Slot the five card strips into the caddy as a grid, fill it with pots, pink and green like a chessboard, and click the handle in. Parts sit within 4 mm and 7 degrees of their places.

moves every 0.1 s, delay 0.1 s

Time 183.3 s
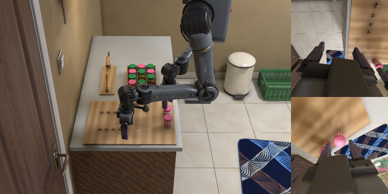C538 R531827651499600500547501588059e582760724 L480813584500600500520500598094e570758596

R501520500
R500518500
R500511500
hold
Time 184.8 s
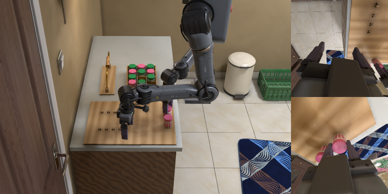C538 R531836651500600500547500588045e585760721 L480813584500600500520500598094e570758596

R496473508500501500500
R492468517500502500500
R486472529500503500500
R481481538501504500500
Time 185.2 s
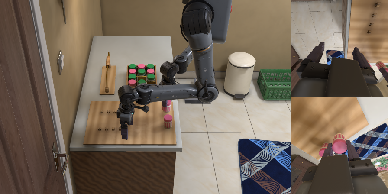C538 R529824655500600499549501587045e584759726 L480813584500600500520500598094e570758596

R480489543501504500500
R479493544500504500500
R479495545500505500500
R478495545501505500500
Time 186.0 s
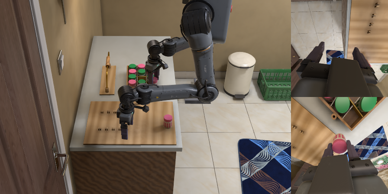C538 R511816693501600499560500580045e595758724 L480813584500600500520500598094e570758596

R478495545501504500500
R478495545501504500500
R479498543500505500500
R480502540500504500500
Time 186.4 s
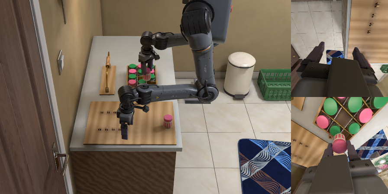C538 R501814713500600500565500576045e591759719 L480813584500600500520500598094e570758596

R486507528501503500500
R492510515
R498507506
hold
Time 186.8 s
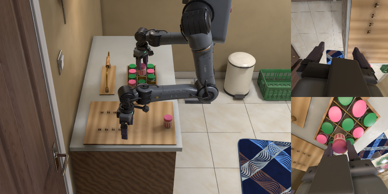C538 R495817726500600500569500573045e585760716 L480813584500600500520500598094e570758596

R500500500
hold
hold
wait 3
R499507500
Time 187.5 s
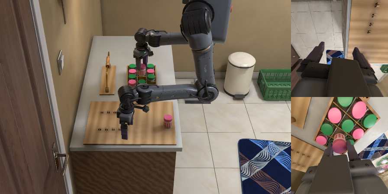C538 R495817726500600500569500573045e585760716 L480813584500600500520500598094e570758596

R499515500
R500523499
R500528499
R500529499
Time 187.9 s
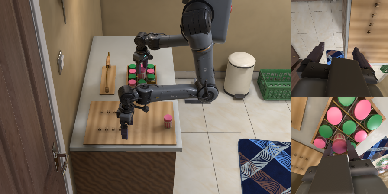C538 R495825726500600500569500573045e584760715 L480813584500600500520500598094e570758596

R500527500
R500520501
R500511500
R500505500
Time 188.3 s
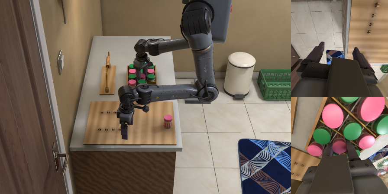C538 R495836726500600500569500573045e582760712 L480813584500600500520500598094e570758596

hold
hold
R500500500499500500511
hold
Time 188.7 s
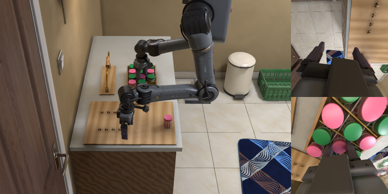C538 R495836726500600500569500573045e581760712 L480813584500600500520500598094e570758596

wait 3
R500500500
hold
hold
R500491500
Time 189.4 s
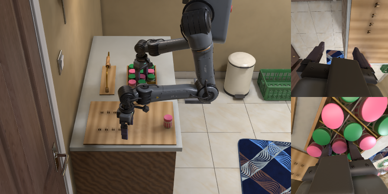C538 R495836726500600499569500573056e581760711 L480813584500600500520500598094e570758596

R501481499500500500503
R504473491501499500500
R508470480500497500500
R513477466500495500500
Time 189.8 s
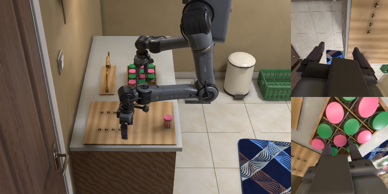C538 R496827723500600500568500574056e584760713 L480813584500600500520500598094e570758596

R517487456500493500500
R519495451500492499500
R519499450500492500500
R518500450499492500500
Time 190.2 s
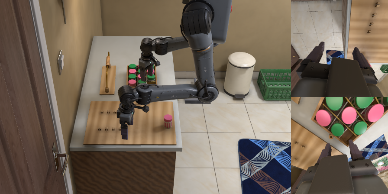C538 R503822704500600500559500580059e591759719 L480813584500600500520500598094e570758596

R519500450499492500500
R518500450500492500500
R518500451500492500500
R518500451499492500500
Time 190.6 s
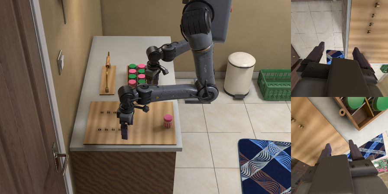C538 R512822682500600501549500587059e591758725 L480813584500600500520500598094e570758596

R519500450499492499500
R519500450499493499500
R518500450499493500500
R518500450500492500500
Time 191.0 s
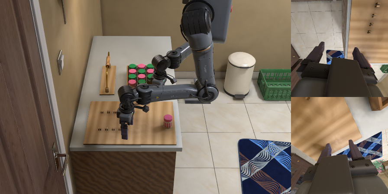C538 R520822660500600500539500592059e584759725 L480813584500600500520500598094e570758596

R518500450500492500500
R518502451499492500500
R517506455499493500500
R512510469500495500500
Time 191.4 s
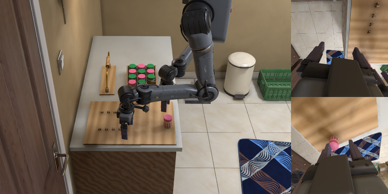C538 R529823638500600500527500596059e575760716 L480813584500600500520500598094e570758596

R506512483500497500500
R502508494
hold
R500500501
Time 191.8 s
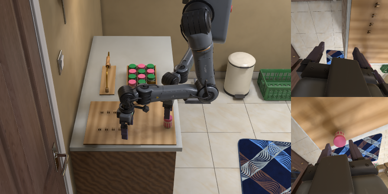C538 R531827631500600500524500597059e574760709 L480813584500600500520500598094e570758596

hold
hold
hold
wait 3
R500509500
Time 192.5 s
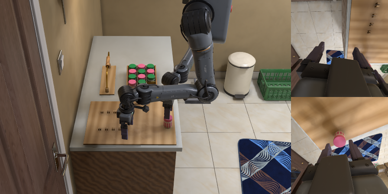C538 R531827631500600500524500597059e574760709 L480813584500600500520500598094e570758596

R501518500
R501520500
R500518499
R500511499
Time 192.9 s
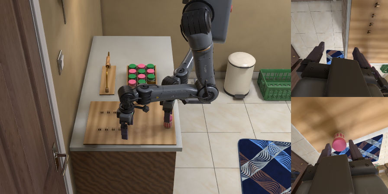C538 R531834631500600500523500597059e575760708 L480813584500600500520500598094e570758596

hold
hold
R499500501500500500484
hold
R500500500
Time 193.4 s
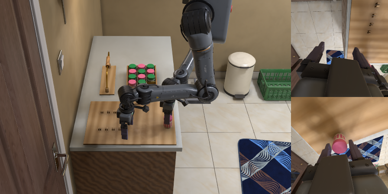C538 R531836631500600500523500597059e576760707 L480813584500600500520500598094e570758596

hold
hold
R500500500500500500496
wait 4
R500491500
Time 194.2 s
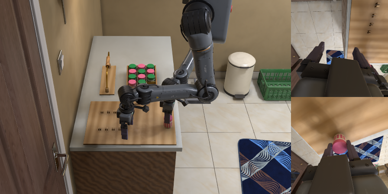C538 R531836631500600500523500597045e576760707 L480813584500600500520500598094e570758596

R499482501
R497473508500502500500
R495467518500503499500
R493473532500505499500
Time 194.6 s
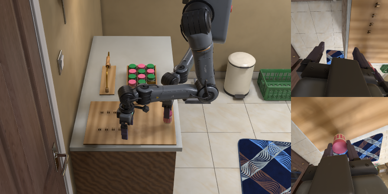C538 R530826634500600500525500597045e575760710 L480813584500600500520500598094e570758596

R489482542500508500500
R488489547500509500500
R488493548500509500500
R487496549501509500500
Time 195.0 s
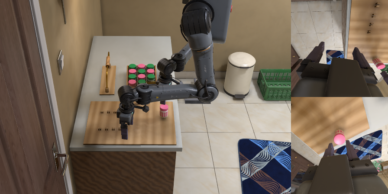C538 R526818652500600499536501593041e579760722 L480813584500600500520500598094e570758596

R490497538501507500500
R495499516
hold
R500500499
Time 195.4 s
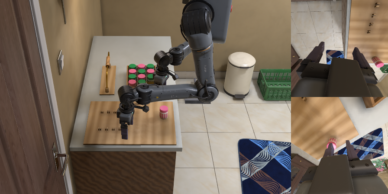C538 R522818665500600499544500590041e585759728 L480813584500600500520500598094e570758596

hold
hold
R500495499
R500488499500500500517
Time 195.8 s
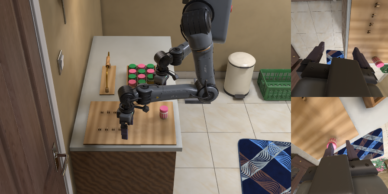C538 R522817665500600500544500590041e585759729 L480813584500600500520500598094e570758596

R500485498
R501486494
R504499485
R507514476
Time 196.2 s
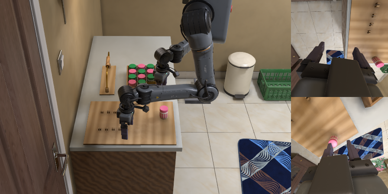C538 R523812663500600500544500590054e582759730 L480813584500600500520500598094e570758596

R508526473
R507531473
R505527481
R503519490
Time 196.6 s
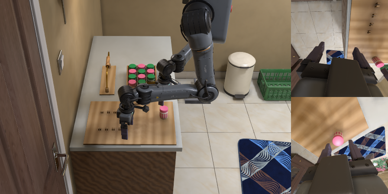C538 R526823651500600500544500590058e580760723 L480813584500600500520500598094e570758596

R501510497
R500503499
hold
hold
hold
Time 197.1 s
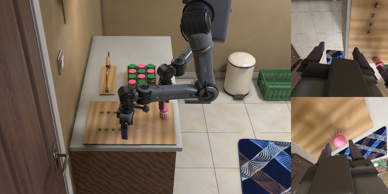C538 R526827650500600500544500590058e581760720 L480813584500600500520500598094e570758596

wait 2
R500508501
R501517502
R501520501
R500518500
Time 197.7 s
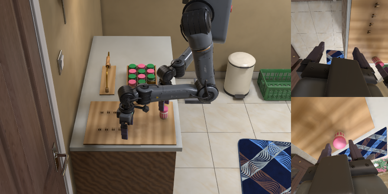C538 R526831650500600500544500590058e582760718 L480813584500600500520500598094e570758596

R499510500
R500503500
hold
R500500500501500500483
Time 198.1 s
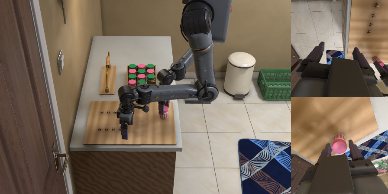C538 R526836650500600500544500590058e583760716 L480813584500600500520500598094e570758596

hold
hold
hold
hold
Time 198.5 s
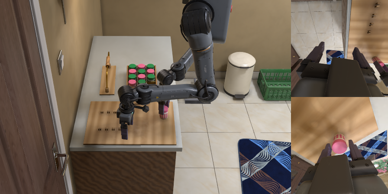C538 R526836650500600501544499590058e582760717 L480813584500600500520500598094e570758596

hold
hold
R500500500500500500494
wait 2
R500491500
R500481502
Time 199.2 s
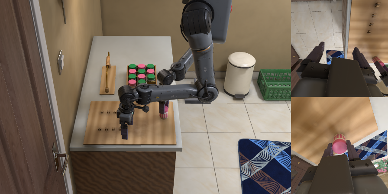C538 R526835650500600501544499590045e582760717 L480813584500600500520500598094e570758596

R497471510500501500500
R495466520500503500500
R491472533500505500500
R488481544500506500500
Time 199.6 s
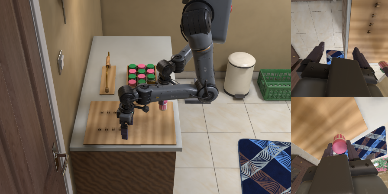C538 R525822657500600500546500589045e581760723 L480813584500600500520500598094e570758596

R488488549500507500500
R487492549500507500500
R486493549501507500500
R486493550501507500500
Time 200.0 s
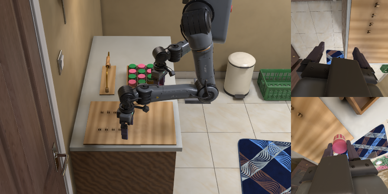C538 R519817678500600499555500583045e590758730 L480813584500600500520500598094e570758596

R486493550500507500500
R487494549500507500500
R487497549501507500500
R487500546501506500500
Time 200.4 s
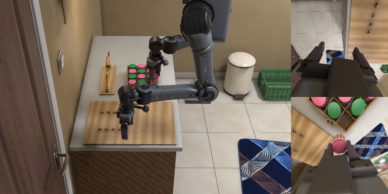C538 R513814700500600499564500577045e598757727 L480813584500600500520500598094e570758596

R491506532501505500500
R495510517
R498507507
hold
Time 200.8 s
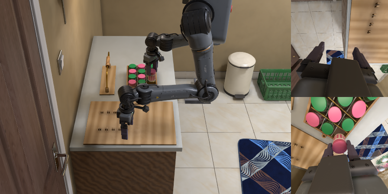C538 R510817713500600500569500573045e598757722 L480813584500600500520500598094e570758596

hold
hold
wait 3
R499508500
R498516500499501500500
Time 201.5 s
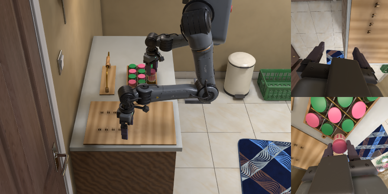C538 R510817713500600500568499573045e598757722 L480813584500600500520500598094e570758596

R499523499
R500528499500500501500
R500530500
R500527500
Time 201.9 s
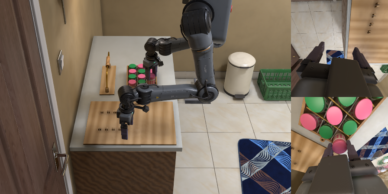C538 R509827713500600500569500572045e597758715 L480813584500600500520500598094e570758596

R500519500
R500512500
R501506500
R500501500
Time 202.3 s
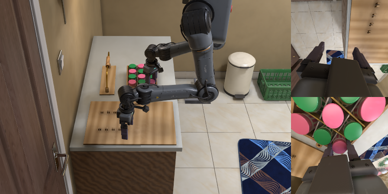C538 R509836712500600500569500572045e596758710 L480813584500600500520500598094e570758596

hold
hold
R500501501500500500511
hold
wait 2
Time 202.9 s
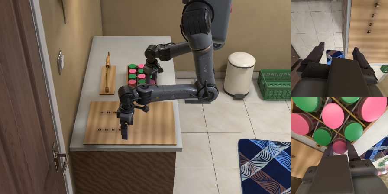C538 R509836712500600500569500573045e596758710 L480813584500600500520500598094e570758596

hold
hold
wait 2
R500490500
R499480500500500500489
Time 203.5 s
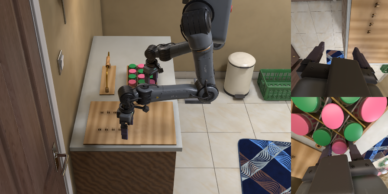C538 R509836713500600500569500573056e596758710 L480813584500600500520500598094e570758596

R492470504500503500500
R482464508500506500500
R469468513500509500500
R459477517500513499500
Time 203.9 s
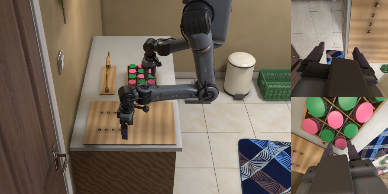C538 R505824714499600500572501569045e594758716 L480813584500600500520500598094e570758596

R454483519500515499500
R452486520500515500500
R453487520500515500500
R453487520500516500500
